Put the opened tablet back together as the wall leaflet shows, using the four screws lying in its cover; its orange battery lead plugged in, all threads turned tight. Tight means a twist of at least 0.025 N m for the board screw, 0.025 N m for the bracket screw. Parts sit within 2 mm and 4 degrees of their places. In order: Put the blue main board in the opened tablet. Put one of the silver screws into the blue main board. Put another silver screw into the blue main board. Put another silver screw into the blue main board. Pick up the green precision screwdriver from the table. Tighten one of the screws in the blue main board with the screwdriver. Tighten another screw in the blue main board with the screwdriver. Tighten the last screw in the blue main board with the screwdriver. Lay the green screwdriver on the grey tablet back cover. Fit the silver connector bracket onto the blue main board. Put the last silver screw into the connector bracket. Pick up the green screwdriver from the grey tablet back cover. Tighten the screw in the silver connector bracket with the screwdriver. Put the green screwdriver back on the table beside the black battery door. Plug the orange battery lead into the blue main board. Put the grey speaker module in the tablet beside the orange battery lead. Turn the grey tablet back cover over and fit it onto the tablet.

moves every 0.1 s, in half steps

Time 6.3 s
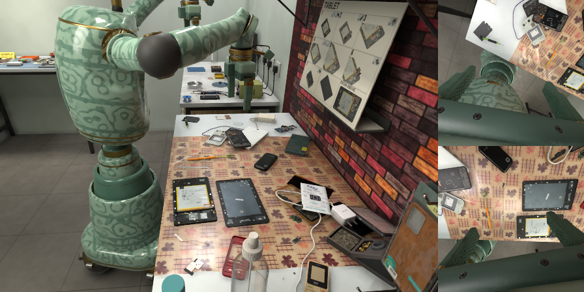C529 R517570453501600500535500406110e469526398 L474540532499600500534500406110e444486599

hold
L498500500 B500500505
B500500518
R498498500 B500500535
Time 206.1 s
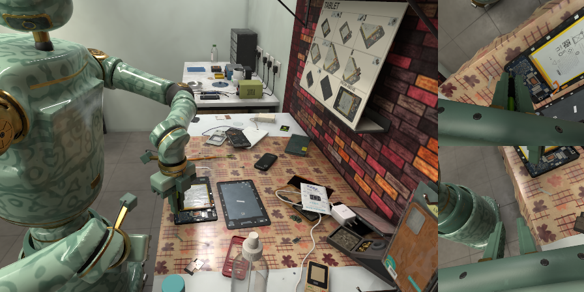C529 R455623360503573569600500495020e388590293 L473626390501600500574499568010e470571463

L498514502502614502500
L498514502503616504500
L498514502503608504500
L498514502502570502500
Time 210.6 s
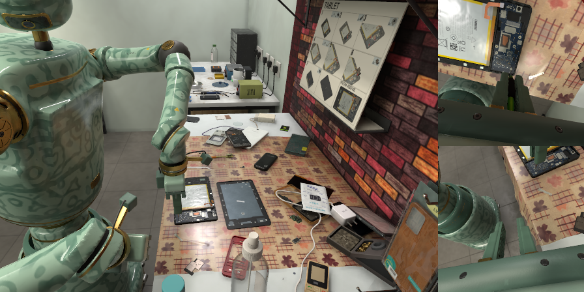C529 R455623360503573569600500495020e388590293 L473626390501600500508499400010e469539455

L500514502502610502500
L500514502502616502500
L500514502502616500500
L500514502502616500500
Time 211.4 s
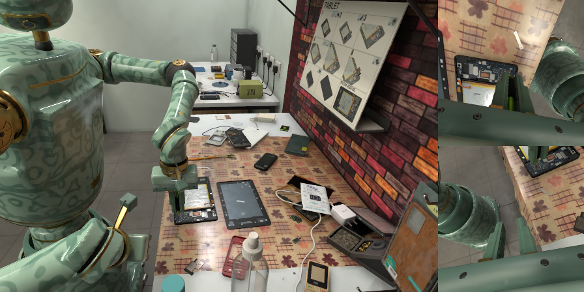C529 R455623360503573569600500495020e388590293 L473626390500600500400500500010e472554461

L500514502502616500500
L500514502502610500500
L500514502502570500500
hold
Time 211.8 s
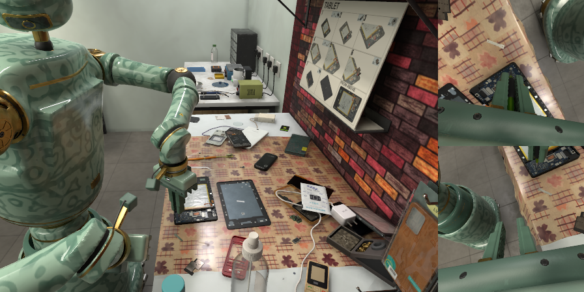C529 R455623360503573569600500495020e388590293 L473626390501600500423500564010e472559462

L500514502500506502500
hold
hold
L498516502500546500500
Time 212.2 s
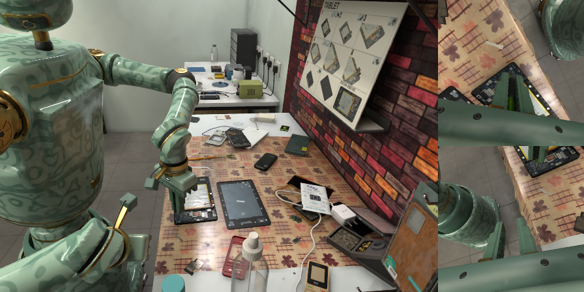C529 R455623360503573569600500495020e388590293 L473626390500600500425500566010e472559462

L498516502502592500500
L498516502502616502500
L500516502502616502500
L500516502502616502500
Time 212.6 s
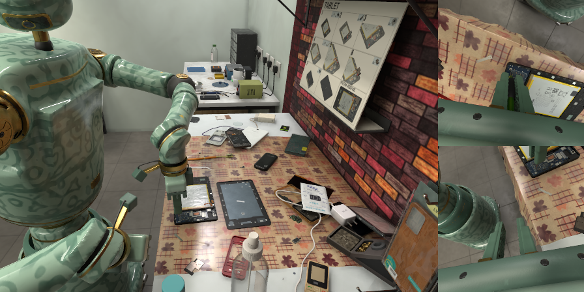C529 R455623360503573569600500495020e388590293 L473626390500600500488500599010e471564462

L498516502502618502500
L498516502502616502500
L498516502500616502500
L499516504501618504500
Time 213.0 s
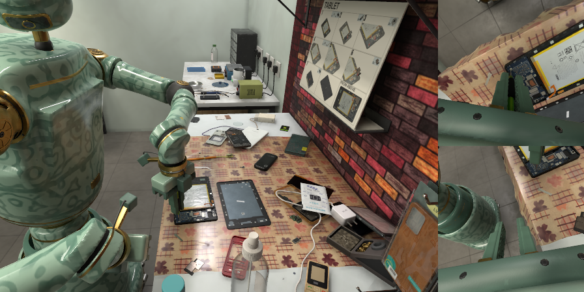C529 R455623360503573569600500495020e388590293 L473626390501600500566500576010e470570463

L501516504502616502500
L500516502502616502500
L498516502502608502500
L498516502502572502500
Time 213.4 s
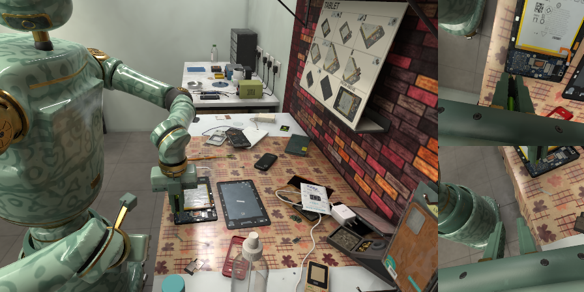C529 R455623360503573569600500495020e388590293 L473626390500600500600500504010e469575463

hold
hold
hold
R502500500500500500504 L501504504
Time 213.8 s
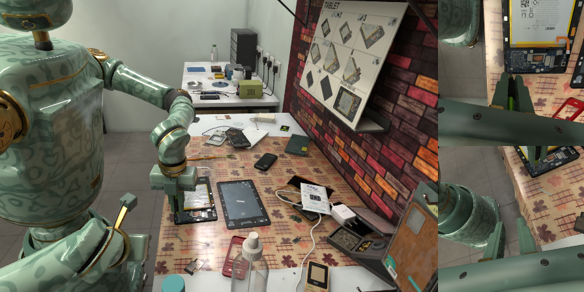C529 R455623360503573569600500495020e388590293 L473626390501600500600499492010e469576462

L499490504500498502500
L500458512501484508500
L499432518500466514500
L498442523500444522500
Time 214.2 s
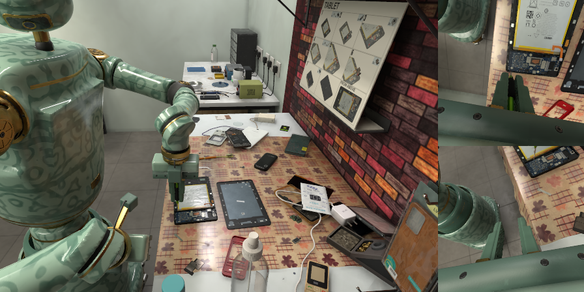C529 R455623360503573569600500495024e388590293 L473617392493600499599507509010e471570464

L496466527501426530500
L497482529502416534500
L497484529502414534500
L497484529502414534500
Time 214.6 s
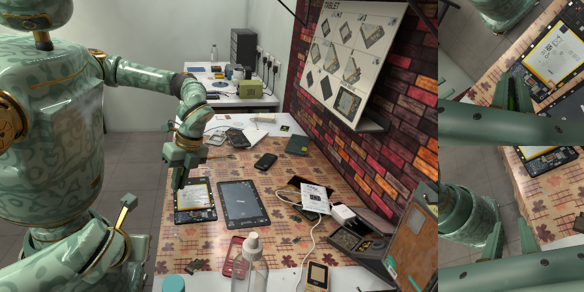C529 R455623359503573569600500495024e388590293 L472613398472595490572528563010e473565473

L499484529502414534500
L500484526502416534500
R498500500 L500484526500416535500
L503484528499416533500
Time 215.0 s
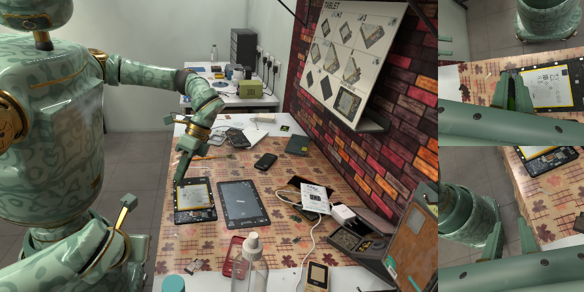C529 R455623359503572569600500495024e388590293 L473609404461587470514538592010e473565488

R501496508 L504484528502414534500
R519478543 L506484527502416534500
R538460581 L506484527502414534500e479496580
R549448601 L509484529502414534500e474492579
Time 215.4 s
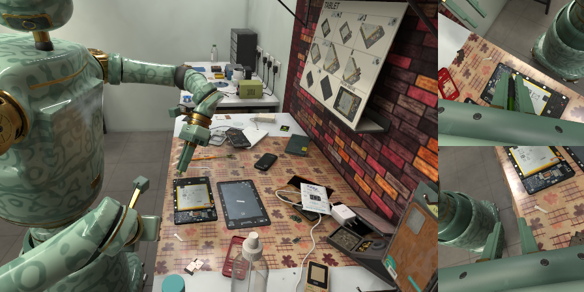C529 R461617371503573569600501495024e396592294 L474606410467579448449531580010e470566505

R548446606 L511484529500416535500e472490576
R548446606 L511486529499416533500
R550446605500502498500e621520570 L511486529502416534500
R550446605e616508578 L511486531502416534500
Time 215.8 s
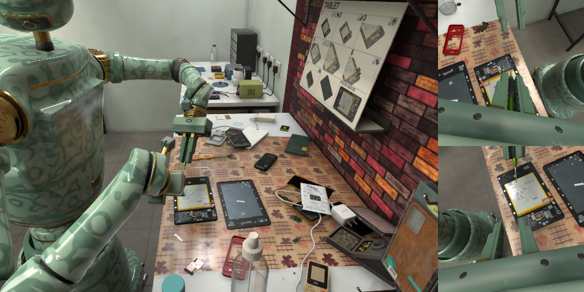C529 R471606393503573568600500495024e421598305 L477603416485573433407512534010e464563520

R546450606e609500584 L513486530501420532500
R540476607e587504587 L507490519499448520500
R533504602e563516587
R518520572e531520564
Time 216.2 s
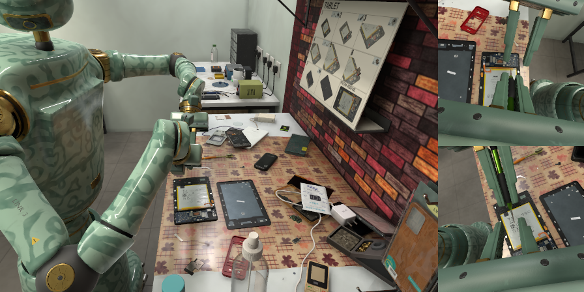C529 R479603414503573568600501496024e440599323 L478602419497572431400500504010e460559527

R506520539e508520537
R499514518 L498498500
R498510511
R499506504
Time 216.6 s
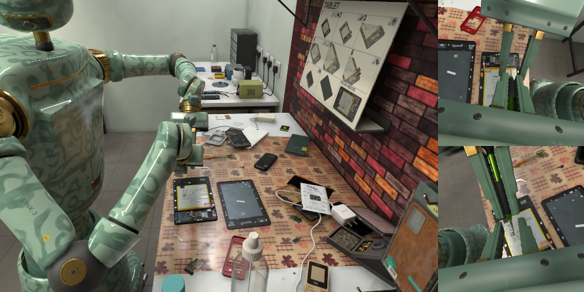C529 R479606418503573569600500495024e441602328 L478602419497572431400500504010e460559527

hold
hold
hold
R502498502498500500492
R505496503
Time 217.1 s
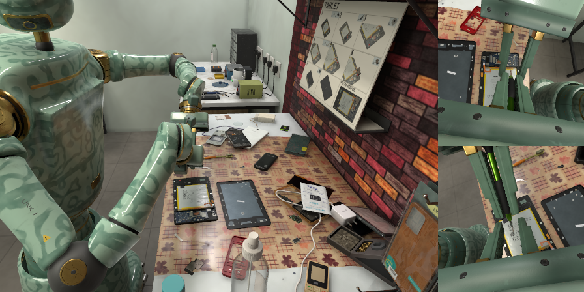C529 R479606418503573568600500495016e441602328 L478602419497572431400500504010e460559527

R503496504500500500493
hold
R498500500500500500497
hold
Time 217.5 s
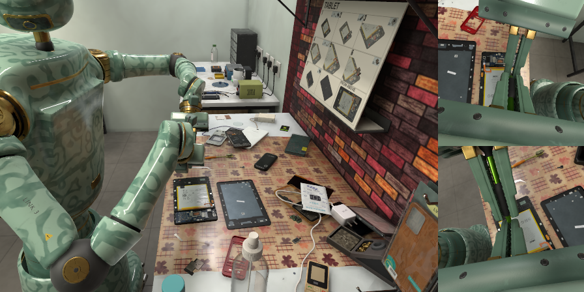C529 R479606418503573568600500495003e442602328 L478602419497572431400500504010e460559527

R500500500500500500497
hold
hold
R500500500500500498510
R500500500500500500506
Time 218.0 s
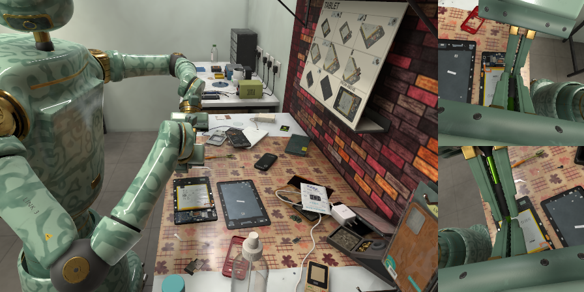C529 R480606418503573568600500495011e442602328 L478602419497572431400500504010e460559527

R500498500500500500500
R498498500
R498500498
R497502496
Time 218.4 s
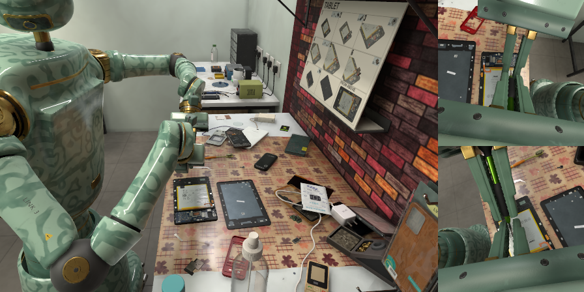C529 R480606418503573568600500495008e442602328 L478602419497572431400500505010e460559527

R499500496
hold
hold
hold
R498500500500500500497
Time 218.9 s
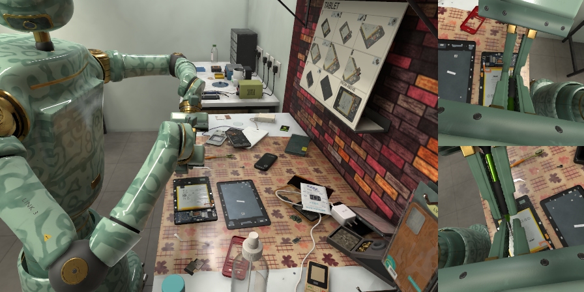C529 R480606418503573568600500495008e442602328 L478602419497572431400500505010e460559527

hold
R500500500500500500497
hold
hold
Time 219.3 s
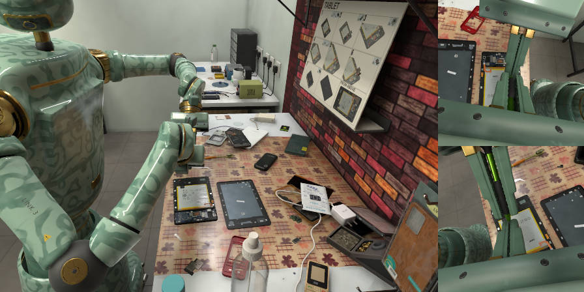C529 R480606418503573568600500496001e442602328 L478602419497572431400500504010e460559527

hold
L498498500500500500520
hold
R498498500
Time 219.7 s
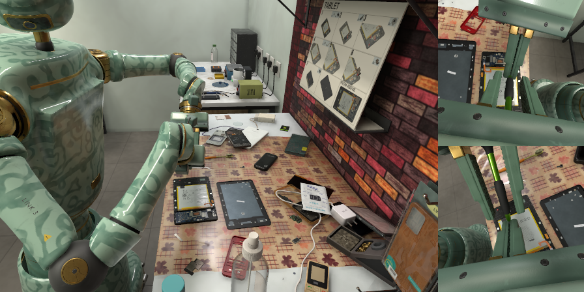C529 R480606417503573568600500495001e442602328 L478602419497572431400500504030e460559527

hold
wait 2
L500490510
L500476522
L499452543
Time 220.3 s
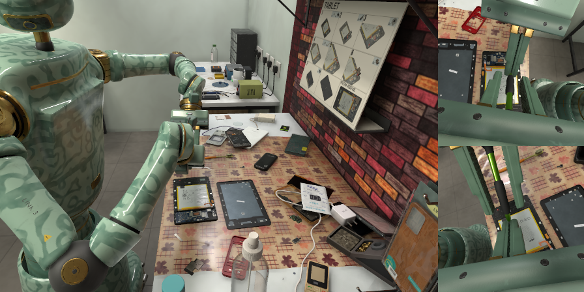C529 R480606417503573568600500495001e442602328 L478600421497572431400500504030e458558529

L500434561
L500424573
R506504497496500499500 L500422573
R539522479475494498500 L498428565
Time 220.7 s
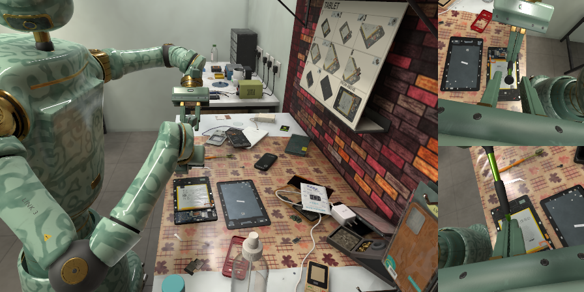C529 R480606417503574567600500495001e442601328 L479585435498572431400501504030e450551539

R576540459453486498500 L500448551502500502500
R599546445441482497500 L501500530516496501500
R599546445439484496500e565434552 L500552510533492503500
R600544443436484494500e558442568 L496576501541490503500
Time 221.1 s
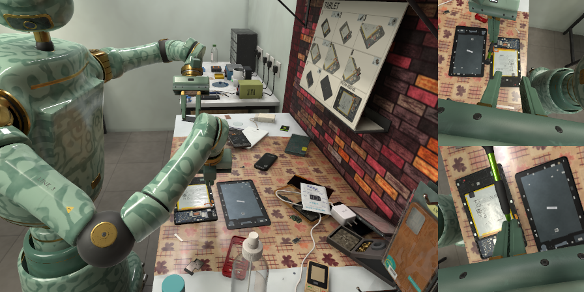C529 R498616408499594535600499507001e455588335 L479584442499580440400499501030e448548540

R595546446440484494500 L498578502543490503500
R574552456453486496500 L499578504543488503500
R548562470469492497500 L498576502543488501500e546480446
R522558484485496496500 L494574501541490501500
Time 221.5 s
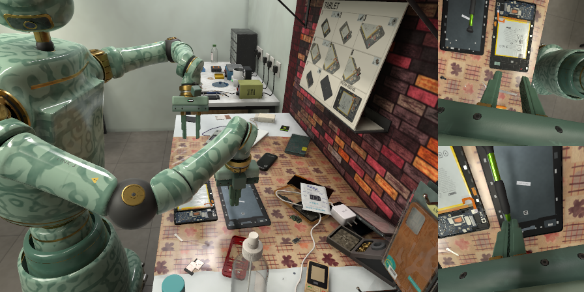C529 R514627399499600502599501516001e462582348 L479601443500594467400498493030e457545531

R505548495 L494574503543490503500
R500532502 L497572505541488503500
R498522502 L496568503539490502500
R498510500 L496542503524494500500
